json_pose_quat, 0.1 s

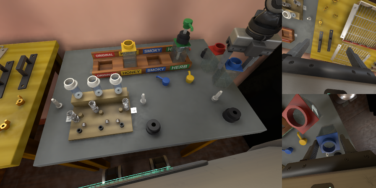R 371 -391 891, 0 0 -100, -39 -92 0, 63. L 412 372 1106, 0 0 -100, 0 100 0, 110. Base. Head -11 56. Camera 110 -14 1210, 55 -11 -83, -20 -98 0
{"right": {"position": [0.371, -0.391, 0.891], "rotation": [0.002, 0.980, -0.200, 0.000], "gripper": 0.063}, "left": {"position": [0.412, 0.372, 1.106], "rotation": [0.000, -0.001, 1.000, 0.000], "gripper": 0.110}, "base": [0.000, 0.000, 0.000], "head": [-0.199, 0.979]}

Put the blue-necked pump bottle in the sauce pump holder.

{"right": {"gripper": 0.059}}
